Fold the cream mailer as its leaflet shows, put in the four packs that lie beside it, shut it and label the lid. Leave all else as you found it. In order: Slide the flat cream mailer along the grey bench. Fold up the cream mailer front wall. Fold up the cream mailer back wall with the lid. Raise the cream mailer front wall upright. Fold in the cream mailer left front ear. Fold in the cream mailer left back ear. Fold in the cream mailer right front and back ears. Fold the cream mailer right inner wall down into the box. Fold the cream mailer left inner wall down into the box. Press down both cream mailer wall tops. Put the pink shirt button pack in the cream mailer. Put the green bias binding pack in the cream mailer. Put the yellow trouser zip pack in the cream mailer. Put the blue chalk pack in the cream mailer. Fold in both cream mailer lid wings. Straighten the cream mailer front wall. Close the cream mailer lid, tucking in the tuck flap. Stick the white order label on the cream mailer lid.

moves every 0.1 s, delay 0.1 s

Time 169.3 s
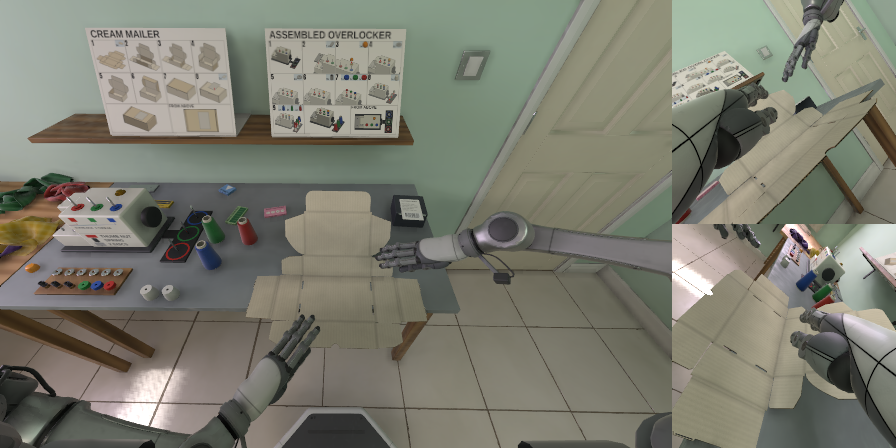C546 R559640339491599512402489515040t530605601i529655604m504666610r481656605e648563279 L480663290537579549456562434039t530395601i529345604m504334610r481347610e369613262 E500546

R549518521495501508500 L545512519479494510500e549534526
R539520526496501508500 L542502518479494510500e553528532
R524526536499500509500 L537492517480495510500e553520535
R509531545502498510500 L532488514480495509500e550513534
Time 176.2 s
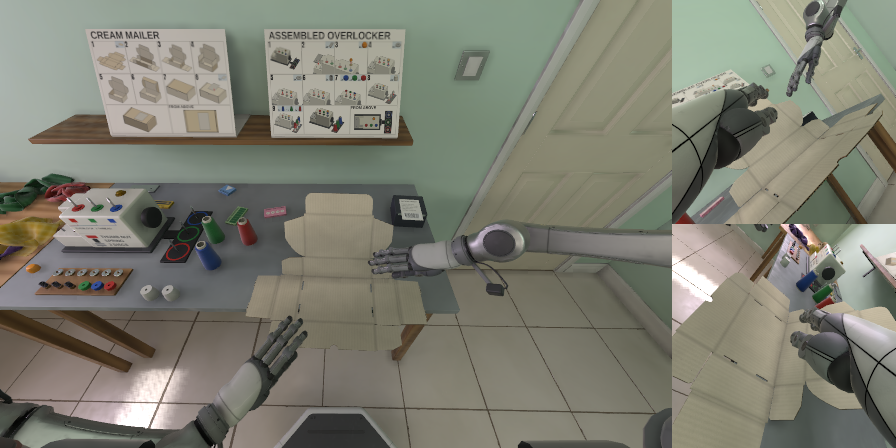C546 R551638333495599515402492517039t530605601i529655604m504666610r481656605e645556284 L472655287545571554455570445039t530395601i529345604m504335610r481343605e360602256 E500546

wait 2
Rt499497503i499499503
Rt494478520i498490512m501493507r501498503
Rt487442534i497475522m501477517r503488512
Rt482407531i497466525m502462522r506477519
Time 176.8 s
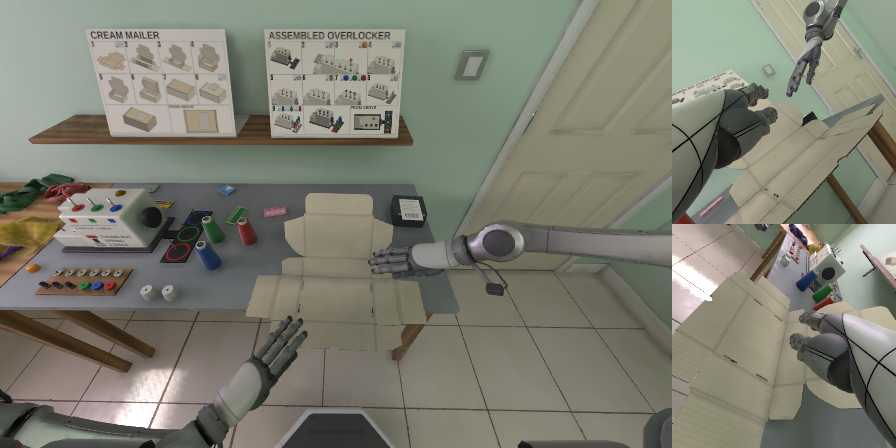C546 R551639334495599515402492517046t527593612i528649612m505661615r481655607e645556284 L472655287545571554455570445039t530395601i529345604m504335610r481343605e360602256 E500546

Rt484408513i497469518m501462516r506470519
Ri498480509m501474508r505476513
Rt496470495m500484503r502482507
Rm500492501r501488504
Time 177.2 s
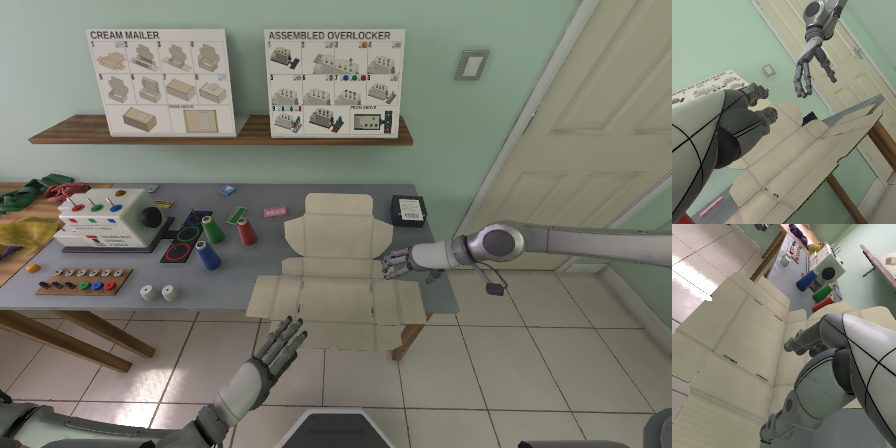C546 R551639334495599515402492517101t510500635i525612635m506621634r488625628e645556284 L472655287545571554455570445039t530395601i529345604m504335610r481343605e360602256 E500546

hold
Lt499503503i500502503m500500501
Lt494523520i499510512m501507508r500503503
Lt487558535i498520520m501523518r503513512
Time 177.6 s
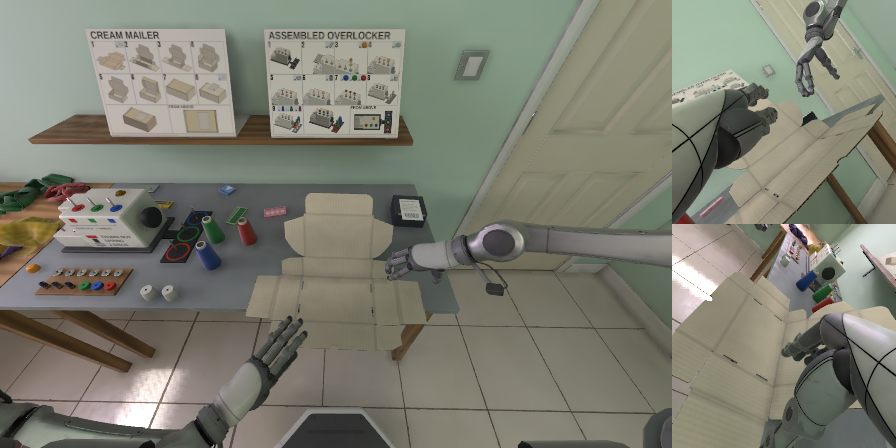C546 R551639334495599515402492517104t509489633i524608636m506613635r488614632e645556284 L472655287545571554455570445040t530397603i529346606m504334610r481343605e360602256 E500546

Lt482593530i496536525m502538521r505524519
Lt484592513i497528518m501537516r506534521
L500499499m501530508r505527514
Lt496529495i499509504r502517507
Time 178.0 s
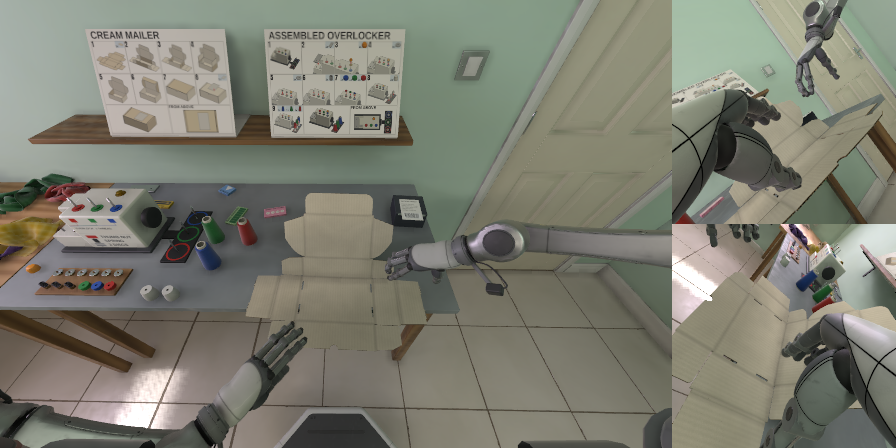C546 R551639334495599515402492517104t509489633i524608636m506613635r488614632e645556284 L472655287545571554455570445090t513481638i525378631m506371632r486367624e360602256 E500546

Lr501509502
hold
R491502501501499499500t501506501i501502499m500496500r500496500 L502510499504499497500t501495501i500506501m500504500r500506500
R475507504502498498500t501507501i501498499m500493500r500493500 L507527498510499492500t501491501i500509501m500507500r500507500
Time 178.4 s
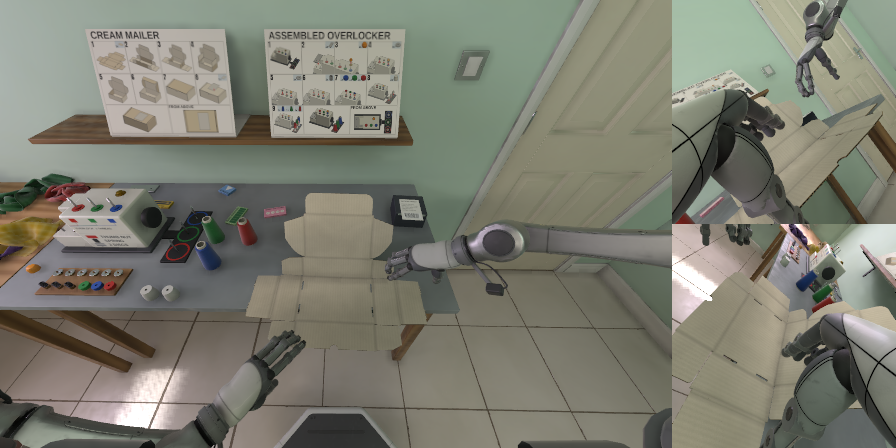C546 R550639334495599515402492517104t509490633i524607636m506613635r488613632e644557285 L472655287545571555455571445104t509510633i525387635m506387635r489387631e361604256 E500546

R462511506502497497500t501506501i501495499m500490500r500490500 L511540497515499488500t502489501i500511500m500510500r500510500
R458511506502496497500t501504500i500495499m500495500r500496500 L513545497516499487500t502489500i500510500m500511500r500510500
R458511506502496497500t501504500i500499499m500495500r500496500 L514545497516499488500t502490500i500510500m500511500r500511500
R460512506503496497500i500499500m500498500 L515544497516499488500t502491500i500510500m500511500r500511500
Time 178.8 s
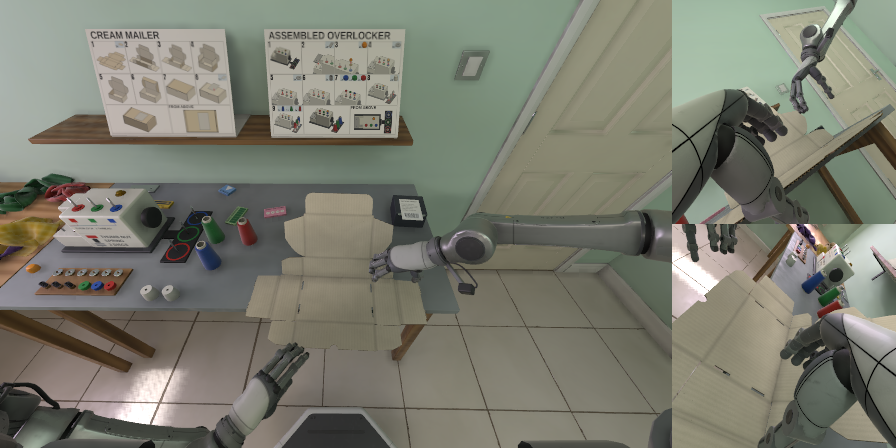C546 R538643336498598517401495513090t510497634i525602636m506604635r489604632e636559297 L477669286553552567468585459083t511498634i524400635m506398635r489397631e371618255 E500546

R462514506503497497500t500502500i500498500 L514541499514499489500t502490500i500511500m500511500r500511500
R466517506502497498500t500510501i500493501m500496500r500499500 L513538502511499491500t502490500i500511500m500511500r500511500
R471523507501498499500t500501500i500499500m500499500e472521521 L512534507507499495500t502491500i500511500m500511500r500511500
R479530508i500502500e476523515 L511530511t501491500i500511500m500511500r500511500
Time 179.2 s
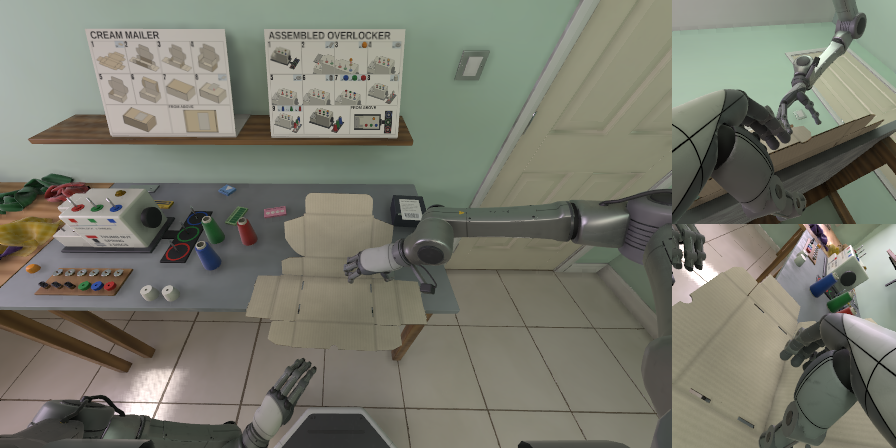C546 R520651340501598520400499508079t511504635i525598636m506600635r489602632e620569313 L483687287560525576485597480054t513484634i524415636m506413635r489413631e395637254 E500546

R485533507m500502500e481524509 L508521511t501491500i500505500m500510500r500510500
R491534504501500500500e485525504 L504509505t500498500i500505500m500505500r500504500
R495533502e488523501 Lt500497500m500504500r500503500
R498533500e490521500 Lm500501500
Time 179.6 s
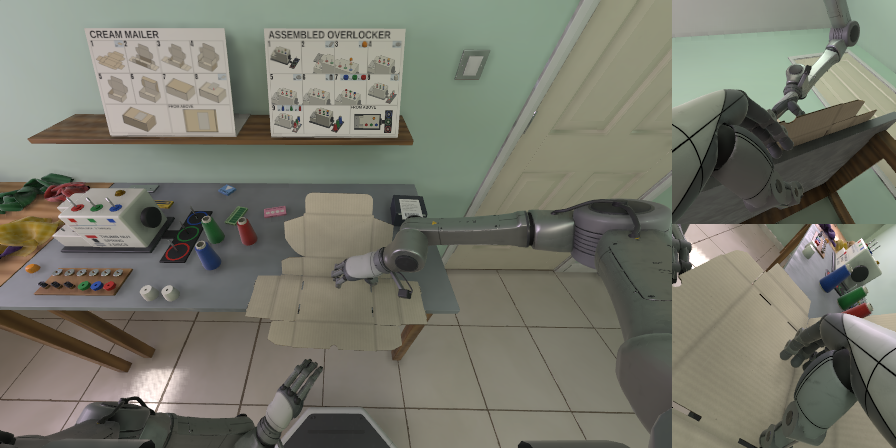C546 R514665342501598520400500507084t511501634i525601636m506601635r489602632e613578315 L486694290559524577485597481036t514476634i524423636m506424635r489423631e400640254 E500546

R500525499 L500500499500500500500t501488498i500506499m500504499
R502516499 L500500500t500498500i500501500m500501500
hold
Ri503500500 Lm500499500
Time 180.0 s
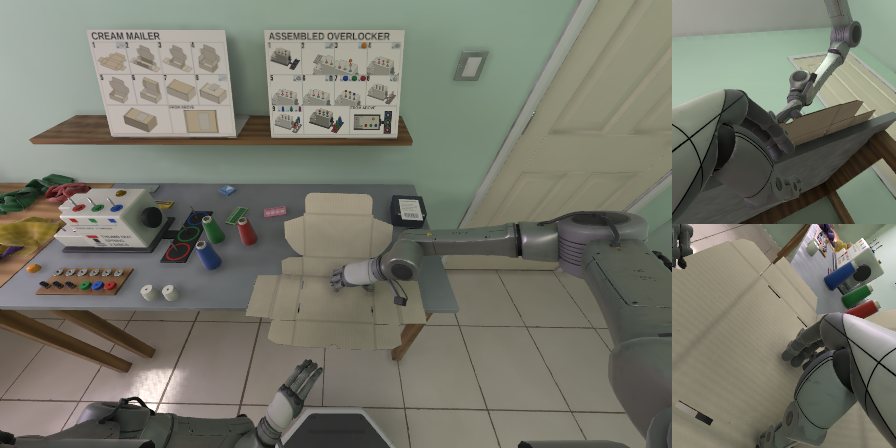C546 R513670344497598521400496507085t510501634i522601635m506601635r489602632e612581316 L486694291559524577485597481026t515469633i524428635m506427635r489424631e400640255 E500546

R499500501500500499500t500500499i504501500 Lm500499500
Rt500501500
L500499499
Rt500502501
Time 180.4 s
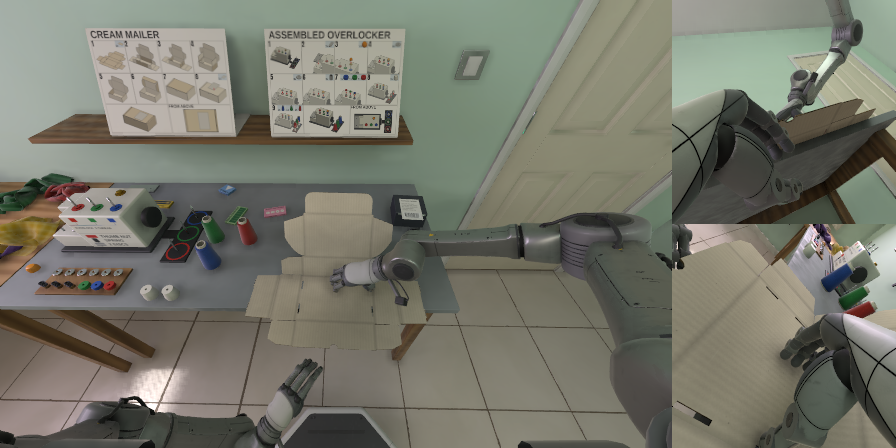C546 R513669343496598521400494507087t510499633i526602635m506601635r489602632e613581314 L486694291559525577485597480031t515473634i524426636m506426635r489424631e400640254 E500546

R501501499500500499500i500500501
R501502499500500499500t500502500i500499500 L502499502
R501504499500500498500i500499500 L507497510
R502506499500500496500t500503500m500499500 L511496517
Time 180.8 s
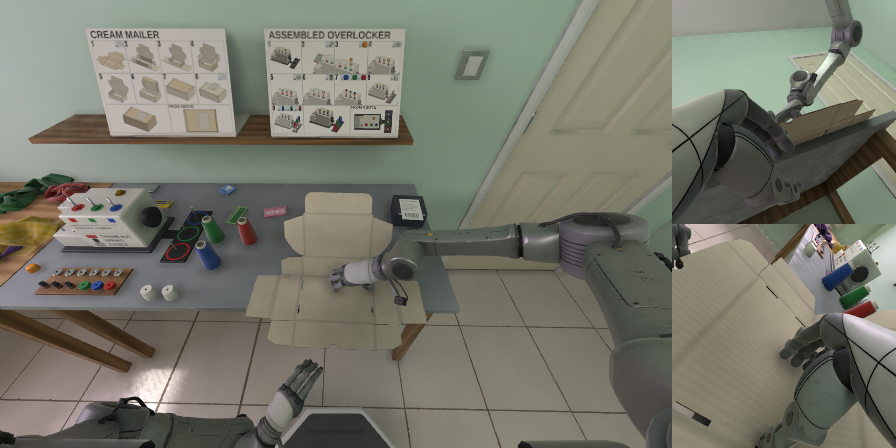C546 R513669343496598521400495507086t510500634i525602636m506601635r489602632e613581315 L486694291559524577485597481031t515473634i524426636m506426635r489424631e400640254 E500546

R503508499499500496500t500507501i500496501m500498500r500495500 L513495521
R503510500499500495500t500508501i500494501r500499500 L512491518500499500500
R503510500t500506501i500495501m500498500r500494500 L507476508498498501500
Rt500504500 L501463501496497503500
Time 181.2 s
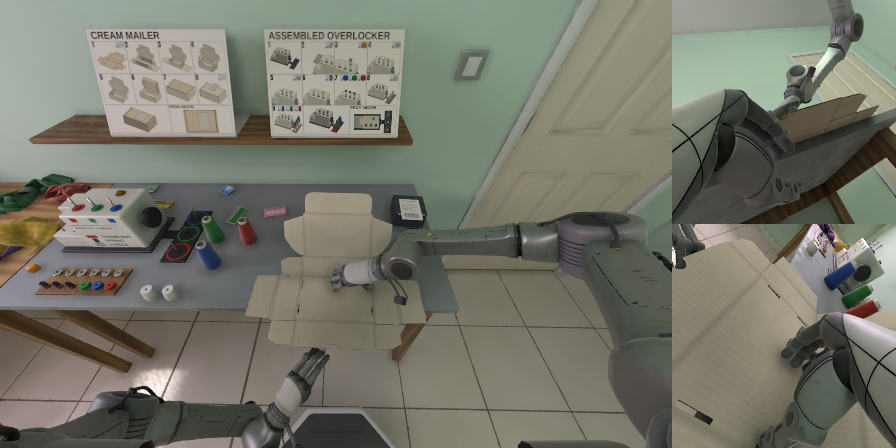C546 R513670343498598521400497507085t511501634i524604635m506600635r489600632e612581315 L491690299558525577485597480031t515473634i524426636m506426635r489424631e400639259 E500546

Rt500503500i501495501 L498457501495497504500
Rt500502500 L497458507493496505500
Ri501496501 L498460515487495509500
Rt500502500 L498464520481495512500r500495501
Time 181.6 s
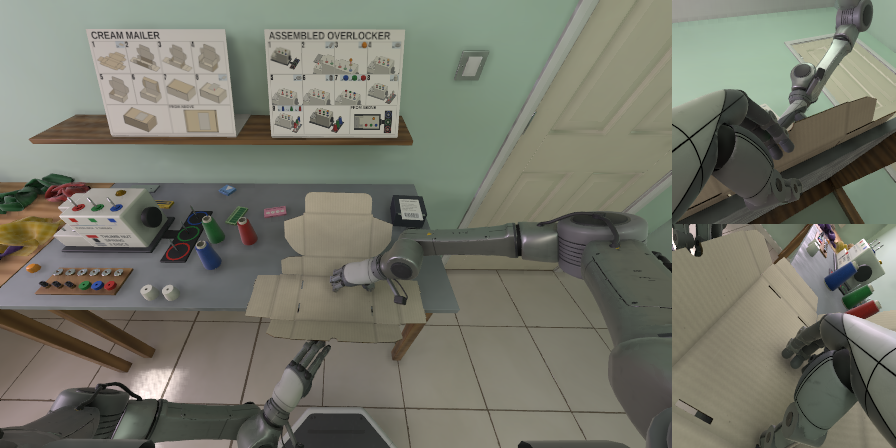C546 R513670343498598521400496507085t510501634i524604635m506599635r489595632e612581315 L491674301551537577479593469031t515473634i524426636m506426635r489428630e386631259 E500546

L498469524477496514500
Rm500501500 L498475526476497515500r499493502e482483502
Rt500501500 L499483521479500513500e489487509
L499490517482502511500r499493502e493488515
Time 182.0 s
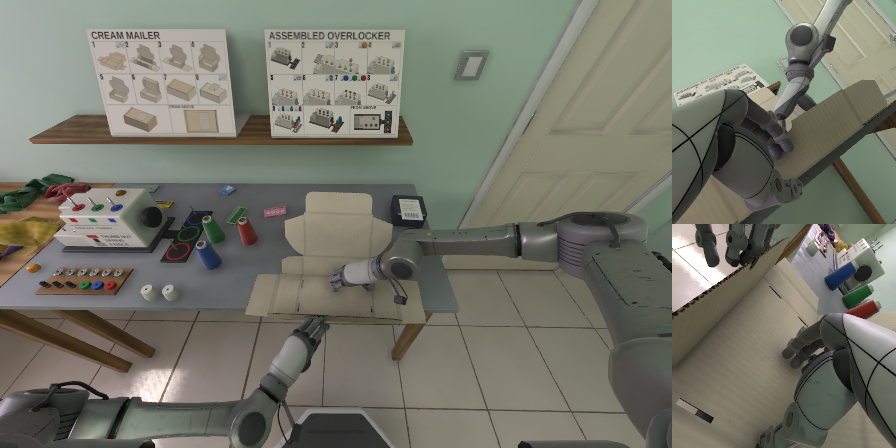C546 R513670344498598521400496507085t511501634i523604634m506599635r489595632e613581316 L490665310538567564466575442031t515473634i524426636m506425635r489428631e379626259 E500546

L498493515483502510500r500493501e496489522
Ri502496501 L498494517483502511500e499486531
L499497518481503513500r499493501e503483542
L500501518480503513500r499493501e506479548
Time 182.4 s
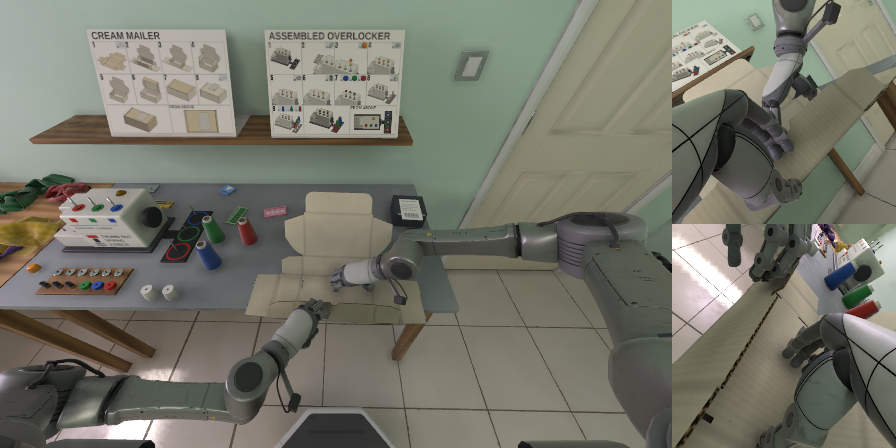C546 R513670344498598521400496507085t511501634i523604634m506600635r489595632e612581316 L489663316526588540453547426032t515473634i524426636m506425635r489426631e378618272 E500546

R503510500 L500505517482503512500
L499507515487502510500
L499505509493501506500
Lr499492503
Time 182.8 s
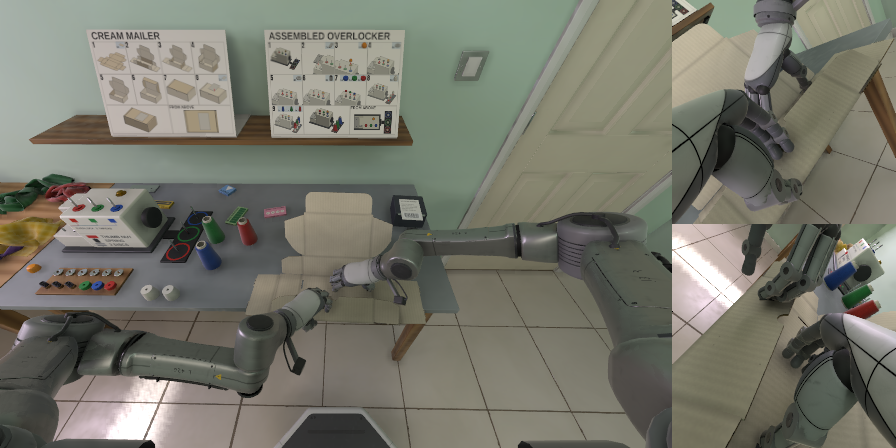C546 R513670344498598521400496507085t511501634i523605634m506600635r489595632e612582316 L489664321513597518444523420031t515473634i524426636m506426635r489427629e380612286 E500546

L497505504r499491504
Lr499490504
L495503501499502501500
L490496491498511501500r498488504
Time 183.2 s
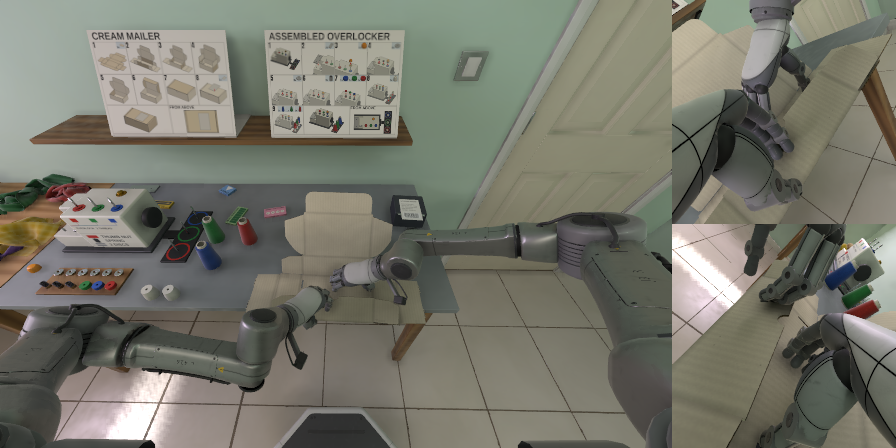C546 R513670344498598521400496507085t511501634i523605634m506600635r489595632e612582316 L489664321512598518444522420031t515473634i524426636m506426635r489428630e380612287 E500546

L485491482498519501500
L483492476498523501500
L482499472498523501500e476462501
L481511468497523502500e479469497
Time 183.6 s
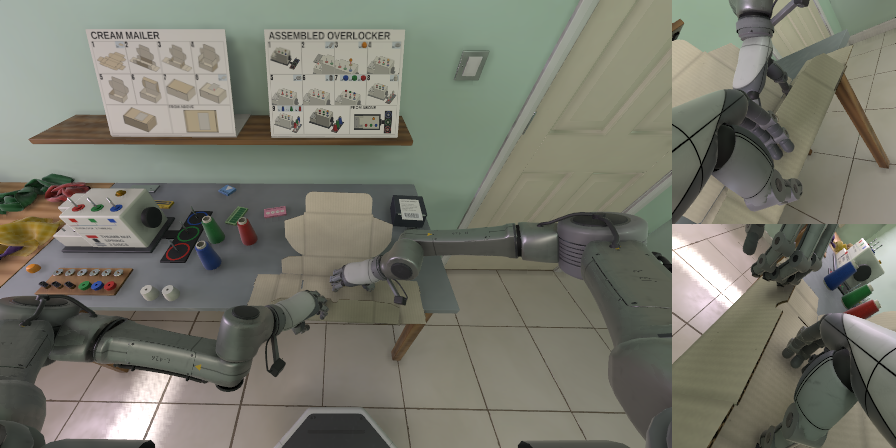C546 R513670343498598521400496507085t511501633i523605634m506600635r489595632e613581315 L484661314514598513426519435031t515473634i524426636m506426635r488417634e372601287 E500546

L477517468497523502500t500502500i500498500m500498500r500498500e481472494
L469512472498522502500t499505500i500494500m500494500r500496499
L460504481498522503500t499508500i500491500m500491500r501497498
L448501494497524506500t498510500i500489500m500490500r501497498
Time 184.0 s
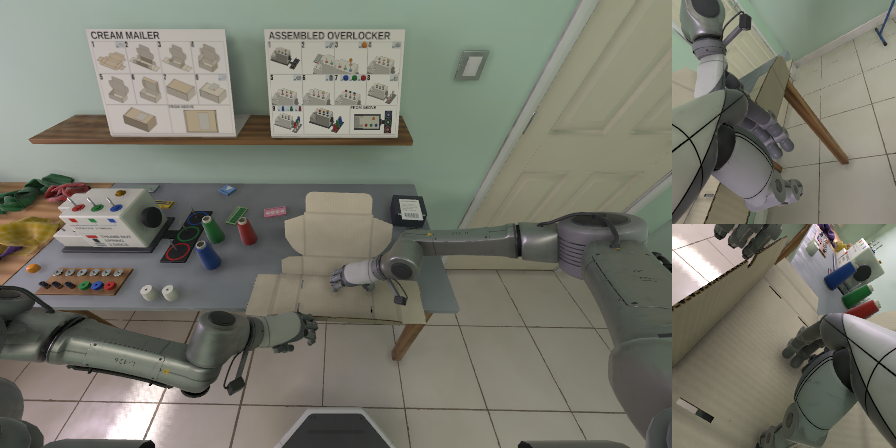C546 R513670343498598521400496507085t511501633i523605634m506600635r489595632e613581315 L473665299514599506407515466038t514476634i524422636m506422635r488414633e361583284 E500546

L439500506497525508500t498511500i500489500m500489500r501495498
L435499513498521507500t498511500i500489500m500489500r500492499
L443499513498515504500t498511500i500489500m500489500r500490500
L466500507498508502500t498511500i500489500m500489500r500490500
